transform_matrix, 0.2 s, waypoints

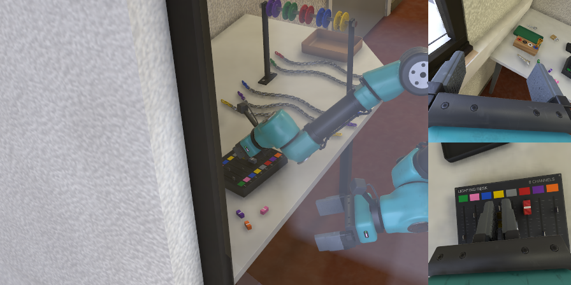R 939 -48 78, 68 -24 -69, -33 -95 0, 11. L 589 407 285, 94 22 -26, 23 -97 0, 94. Camera 343 1429 1261, 34 -74 -58, -93 -36 -8
right matrix: 0.654 -0.326 0.683 0.939 -0.225 -0.945 -0.235 -0.048 0.722 0.000 -0.692 0.078; gripper: 0.011
left matrix: 0.250 0.226 0.941 0.589 0.058 -0.974 0.218 0.407 0.966 0.000 -0.257 0.285; gripper: 0.094

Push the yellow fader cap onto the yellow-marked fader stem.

right matrix: 0.633 -0.360 0.686 0.940 -0.246 -0.933 -0.262 -0.049 0.734 -0.003 -0.679 0.076; gripper: 0.000
left matrix: 0.250 0.226 0.942 0.589 0.058 -0.974 0.218 0.407 0.967 0.000 -0.257 0.286
